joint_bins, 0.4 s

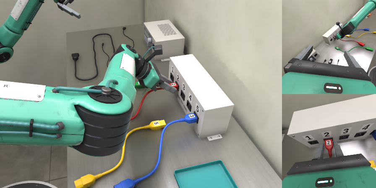R joints 72 13 -97 79 -157 72 93, 752 -19 59, 75 -12 -64, -15 -99 1, 34. L joints 13 33 16 122 -100 78 -54, 555 301 281, 61 -71 -35, -78 -45 -44, 110. Torso joints 701. Camera 412 -621 581, 27 73 -63, 93 -37 -2

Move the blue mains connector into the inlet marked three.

135 137 128 158 131 147 134 106 128 128 128 128 128 128 128 255 128
